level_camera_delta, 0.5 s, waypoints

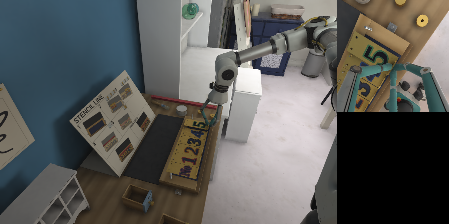R 192 660 772, -12 99 3, 95 12 -30, 0, tips 0 -7 199, 4 4 199, -4 4 199. Base. Camera 716, -1 60 80, 100 2 0

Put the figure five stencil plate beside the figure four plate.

R500510500500500500517t500517493i481487490m519487490 B500500500
